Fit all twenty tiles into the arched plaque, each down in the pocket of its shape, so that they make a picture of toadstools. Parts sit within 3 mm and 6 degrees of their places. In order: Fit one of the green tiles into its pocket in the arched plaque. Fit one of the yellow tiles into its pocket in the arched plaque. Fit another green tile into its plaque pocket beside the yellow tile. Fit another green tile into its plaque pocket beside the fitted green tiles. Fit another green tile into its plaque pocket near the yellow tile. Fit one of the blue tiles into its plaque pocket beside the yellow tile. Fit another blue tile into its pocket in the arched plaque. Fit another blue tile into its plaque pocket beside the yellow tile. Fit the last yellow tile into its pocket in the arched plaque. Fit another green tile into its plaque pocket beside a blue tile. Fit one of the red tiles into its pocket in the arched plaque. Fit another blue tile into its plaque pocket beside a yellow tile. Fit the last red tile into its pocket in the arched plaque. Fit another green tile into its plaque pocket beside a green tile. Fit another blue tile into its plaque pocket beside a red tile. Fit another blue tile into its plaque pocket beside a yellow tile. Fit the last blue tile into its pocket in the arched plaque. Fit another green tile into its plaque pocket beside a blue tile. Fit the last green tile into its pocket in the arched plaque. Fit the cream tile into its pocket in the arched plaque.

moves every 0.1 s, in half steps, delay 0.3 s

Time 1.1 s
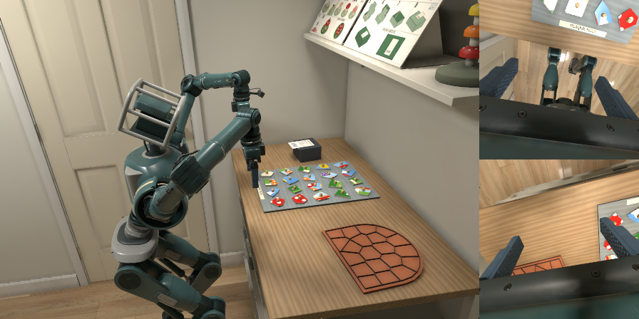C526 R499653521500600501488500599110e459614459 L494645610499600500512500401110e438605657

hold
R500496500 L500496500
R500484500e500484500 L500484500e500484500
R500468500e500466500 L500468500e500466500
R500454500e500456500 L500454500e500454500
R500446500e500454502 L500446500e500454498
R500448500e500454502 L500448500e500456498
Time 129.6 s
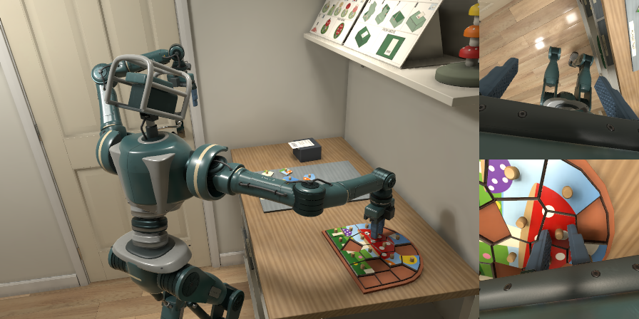C526 R602704501500600500575500566025e537640464 L432617627500600499586500448110e360578612

R450462576500534500500
R445476585500536500500
R442484587500536500500
R442490587500536502500
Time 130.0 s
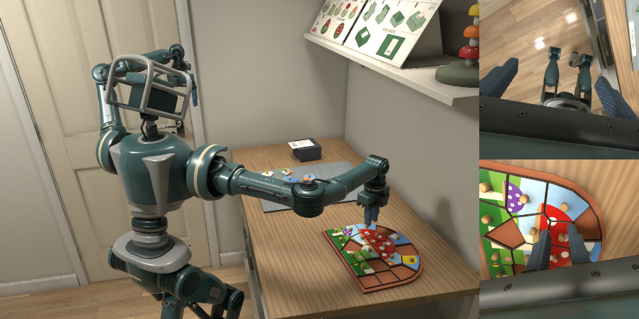C526 R597695509500600500584499555025e536640464 L432617627500600499586500448110e360578612

R442494587500536502500
R442498587500538500500
R442498587502538500500e519478540 Le500500500
R442500587502536500500
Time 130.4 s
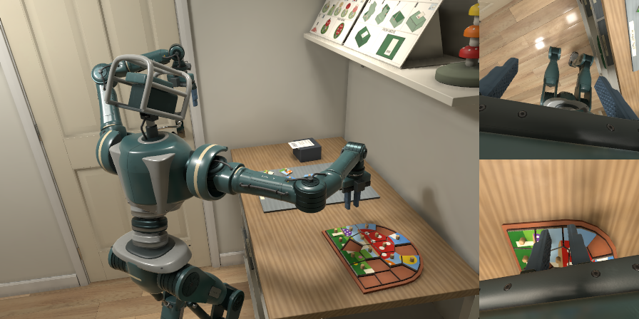C526 R585690527500600500595500532025e539638467 L432617627500600499586500448110e360578612

R444500587502536500500
R439506586500536500500
R442506587500536500500
R442506587502536500500
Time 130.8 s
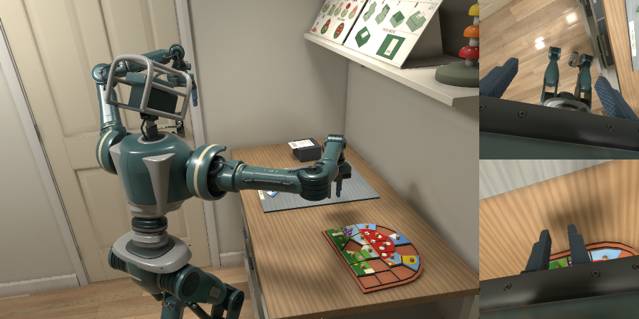C526 R573690545500600500600500506025e543634476 L432617627500600499586500448110e360578612

R444506587502538500500e511474575
R441508585502538500500e507474582
R443510585500536500500e504480582
R448516576500534502500e499486581
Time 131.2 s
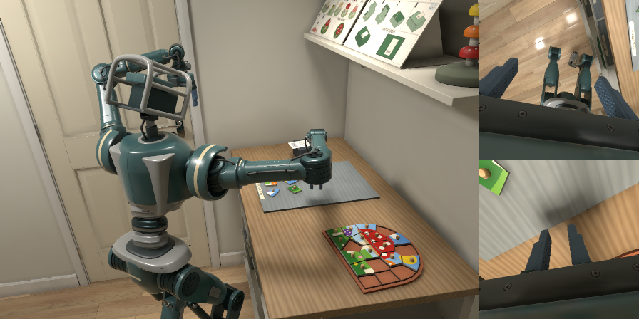C526 R560691564500600500598500480025e547629490 L432617627500600499586500448110e360578612

R457518565502532500500e496490569
R471514546502524500500e497500545
R483510526500516500500e498502530
R493506511
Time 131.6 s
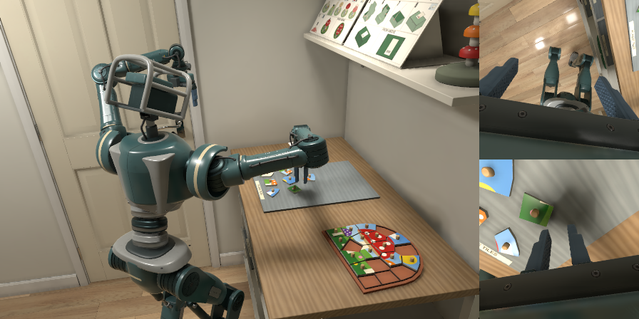C526 R548694581500600500590500455025e547625507 L432617627500600499586500448110e360578612

hold
R500500500
hold
hold
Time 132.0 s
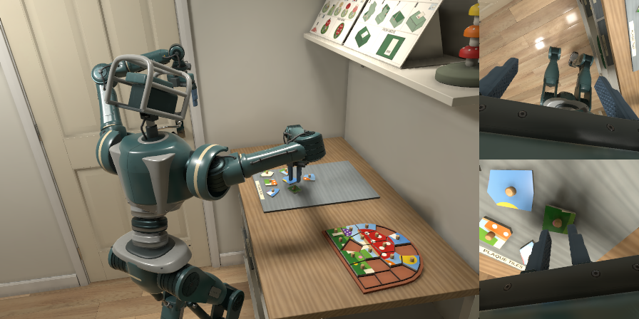C526 R544696588500600499583500444025e547624515 L432617627500600499586500448110e360578612

hold
R500518502
R500536502
R500540500
R500530500
R500520500
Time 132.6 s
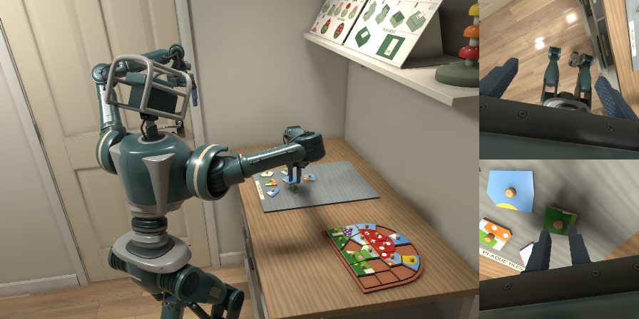C526 R544698588500600500583500444025e547625515 L432617627500600499586500448110e360578612

R500512500
hold
hold
R500500500502500500475
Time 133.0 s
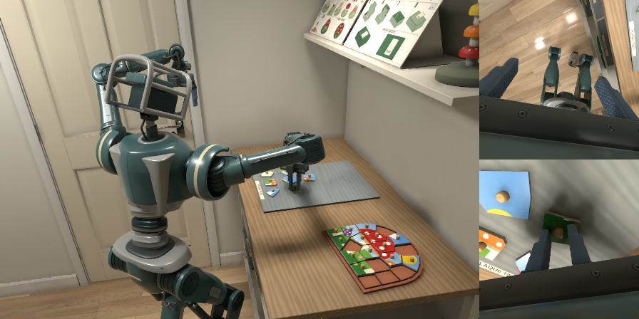C526 R544704588500600500583500444025e547628516 L432617627500600499586500448110e360578612

hold
R500502500500500500500
hold
hold
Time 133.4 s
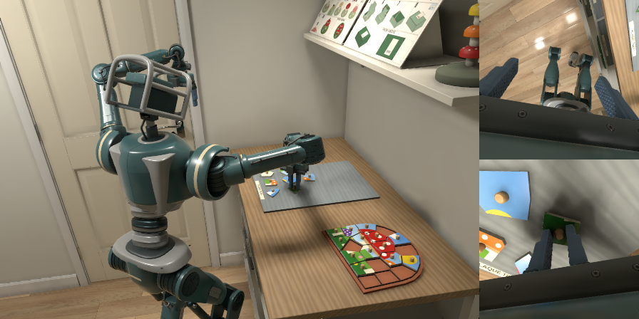C526 R544705588500600500583500444016e547628516 L432617627500600499586500448110e360578612

hold
R500488496
R503472490500498500500
R508456469500490500500
R515450442500482500500
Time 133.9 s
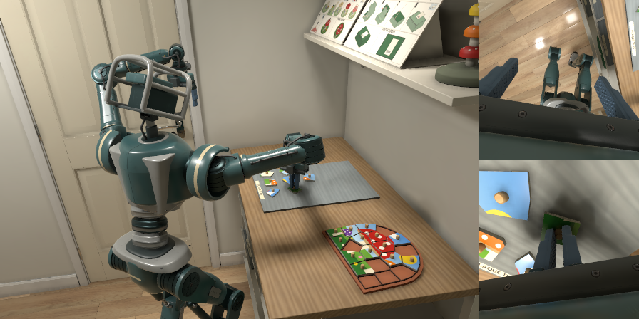C526 R544704588500600500583500444011e547628516 L432617627500600499586500448110e360578612

R523456417500478500500
R527466400500474502500
R528476392498472502500
R529484390498472500500
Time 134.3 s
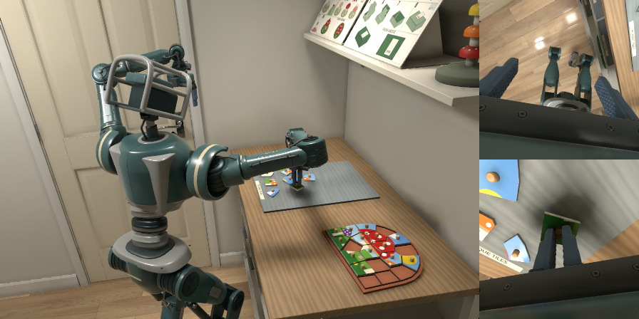C526 R546696579500600501588500452011e547626508 L432617627500600499586500448110e360578612

R529490390498472500500
R529492390498472500500
R529494390498472500500
R529496390500472500500
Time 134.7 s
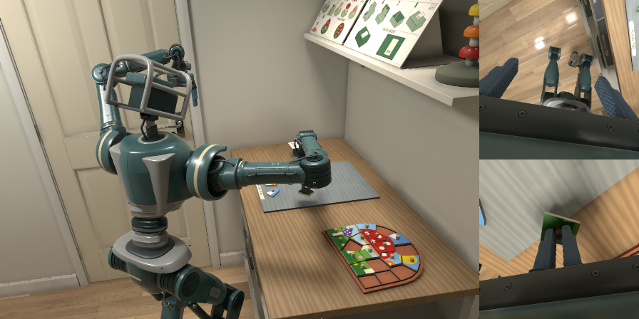C526 R552691557500600501595500470011e545631485 L432617627500600499586500448110e360578612

R531498388500472500500e447554422
R531500388498472500500e444556430
R529502390498472500500
R529504390498472500500
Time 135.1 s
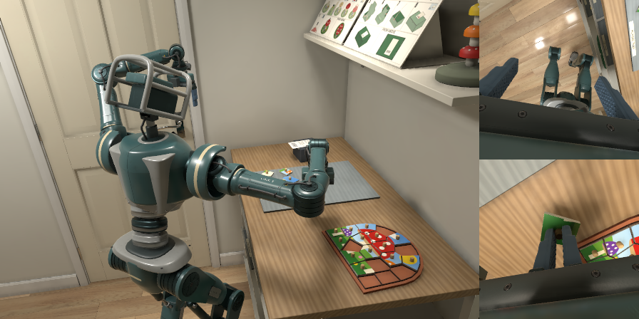C526 R558690534500600501600500490011e537640464 L432617627500600499586500448110e360578612

R529504388498472500500e443508446
R531504388498472500500e446482448
R531504388498472500500e451476455
R531504390500472500500e454492465
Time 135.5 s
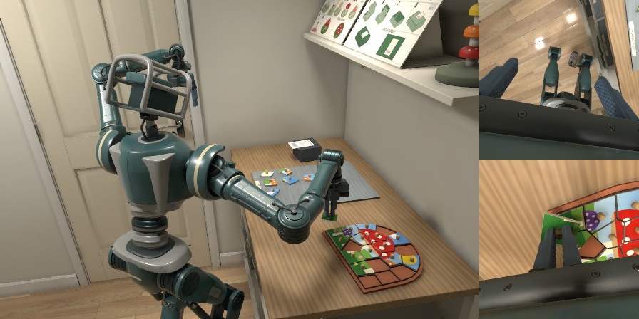C526 R565690510500600501599500510011e525651451 L432617627500600499586500448110e360577612

R529506390500472500500e459504473
R529510390500470500500e465506480
R529512390498470500500e474502485
R530514392498472500500e481496488
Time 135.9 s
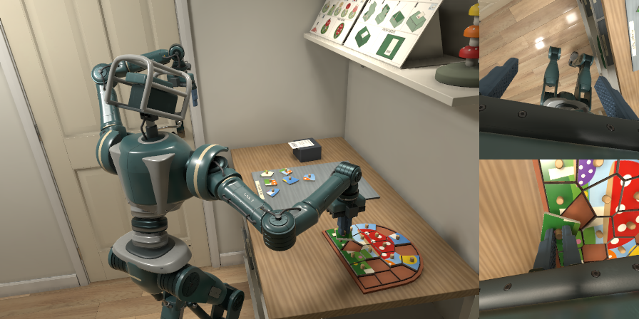C526 R570691490499600500596500528011e514648441 L432617627500600499586500448110e360578612

R527518400498472498500e487496491
R523520417500474498500e491500495
R515518442500480500500
R508512465498488500500
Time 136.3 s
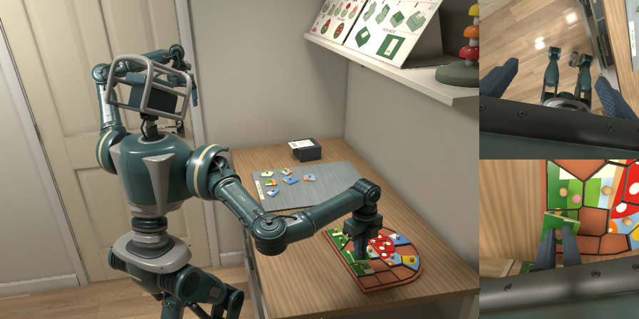C526 R577694464499600500587501549011e508649438 L432617627500600499586500448110e360578612

R504506485
R502502496500498500500
hold
hold
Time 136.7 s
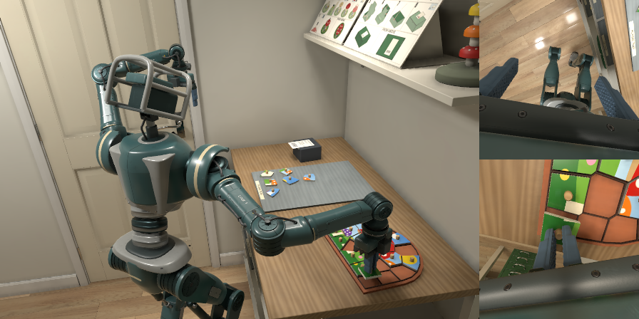C526 R580697453500600500581500559011e507648437 L432617627500600499586500448110e360578612

R500516502
R500530502
R500532502
R500526500
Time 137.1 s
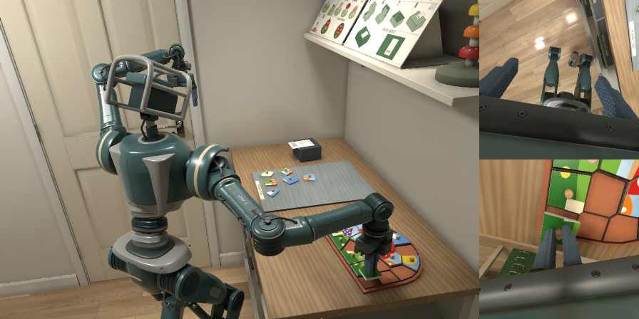C526 R580698453500600500580500560011e507648437 L432617627500600499586500448110e360578612

R500520500
R500516500
hold
hold
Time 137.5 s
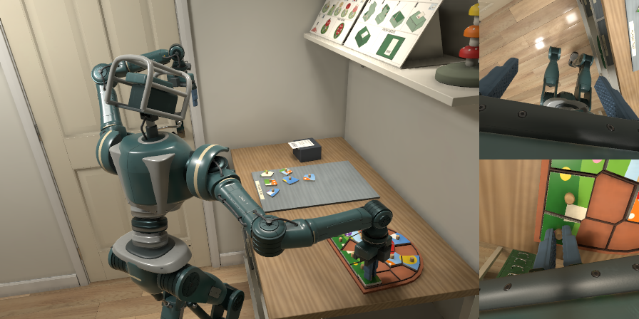C526 R580704453500600500580500559011e507649437 L432617627500600499586500448110e360578612

hold
R500504502500500500514
R500502502e496508500
hold
hold
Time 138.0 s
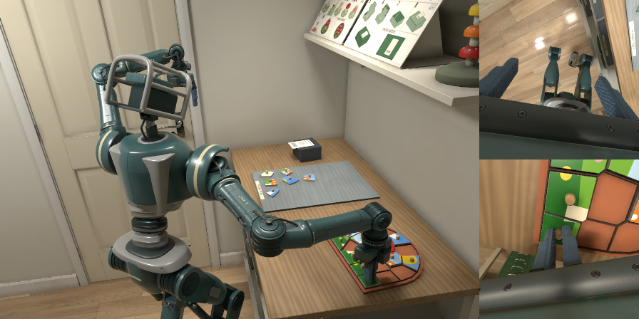C526 R580705453500600500580500559011e507649437 L432617627500600499586500448110e360578612

hold
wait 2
R498486502
R497472506500502500500
R489456525500508500500
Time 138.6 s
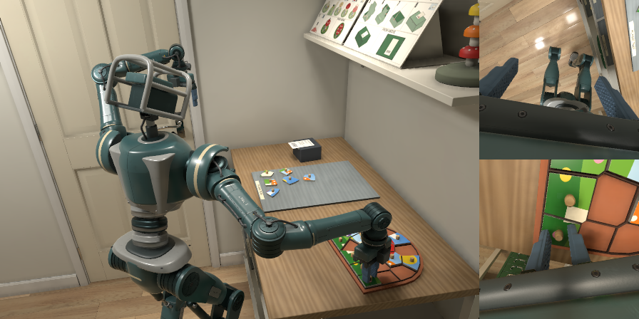C526 R580705453500600500580500559025e507650437 L432617627500600499586500448110e360577612

R479448547500514500500
R468450572500518500500e498498498
R460460587500520500500e502492500
R457472598500522500500e504482500
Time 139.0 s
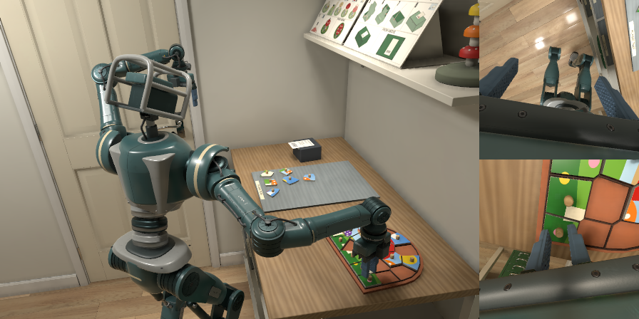C526 R579700455500600500582500558025e506649437 L432617627500600499586500448110e360577612

R455482600500522500500e513484505
R453488602502522500500e517494508
R453492600502522502500e524500513
R453496600502522502500e533500520
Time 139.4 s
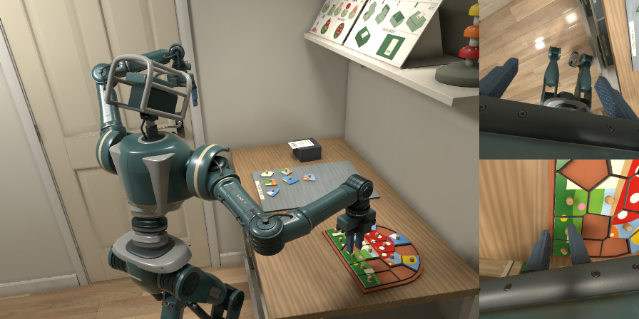C526 R572691472500600500589500545025e506646436 L432617627500600499586500448110e360578612

R455498602500522500500e539498524
R455498602500522500500
R455500600502524500500
R453502600502524500500
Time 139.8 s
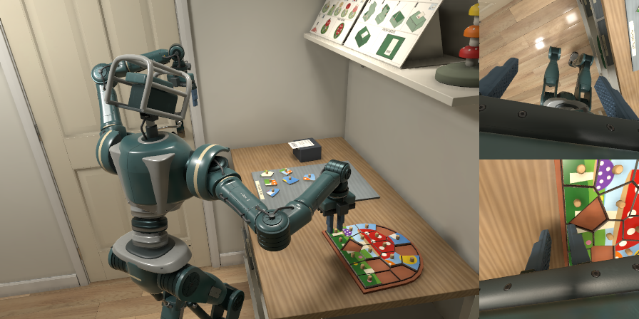C526 R562689493500600500595500531025e511646439 L432617627500600499586500448110e360577612

R453504600502522500500
R455504600500522502500
R455504600500522502500
R455506600502524500500
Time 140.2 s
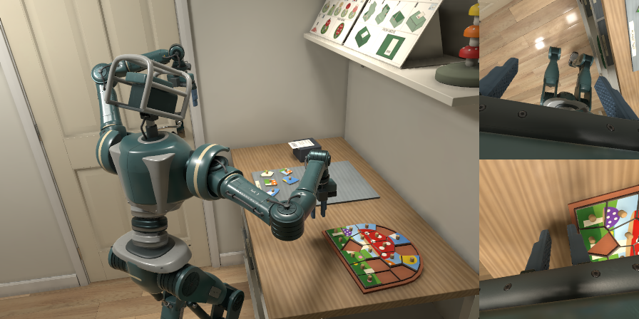C526 R552689514501600500599499515025e521643446 L432617627500600499586500448110e360577612

R453506602502524500500
R453506600500522500500
R455506600500522500500
R457506600502522500500e538482604
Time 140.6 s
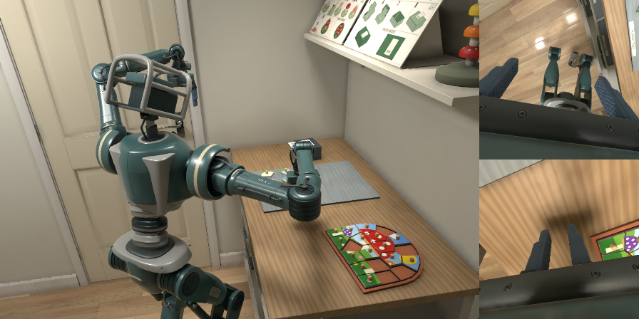C526 R543690535500600500600500499025e535639461 L432617627500600499586500448110e360577612

R455508600502522500500e531480611
R455508600502522500500
R455512598502522500500
R460514589502522500500
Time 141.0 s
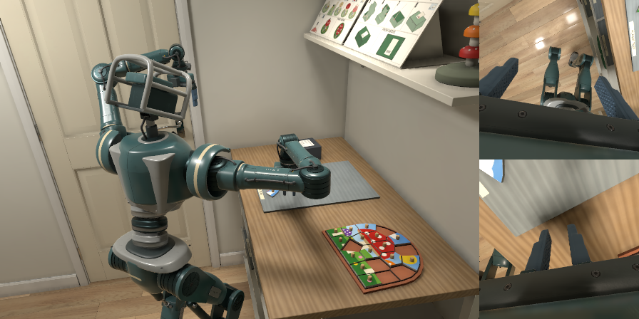C526 R533692556500600500599500483025e545636482 L432617627500600499586500448110e360577612

R467514576500520500500
R476512553500516500500
R484508532502510500500
R494504515
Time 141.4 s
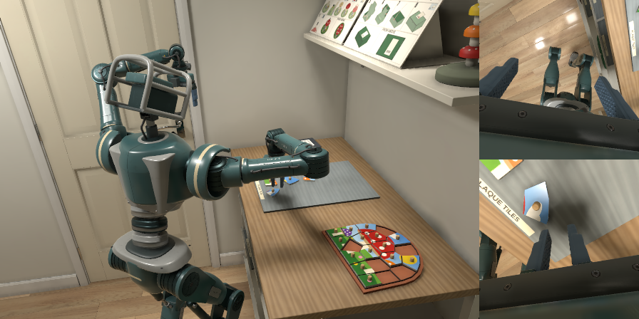C526 R524694576500600500595500468025e548633506 L432617627500600499586500448110e360577612

hold
hold
hold
hold
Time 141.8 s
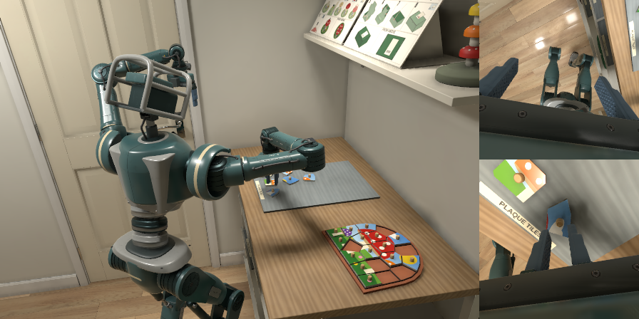C526 R520696585500600500592500460025e548634515 L432617627500600499586500448110e360577612

hold
R502500498
hold
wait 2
R500518500
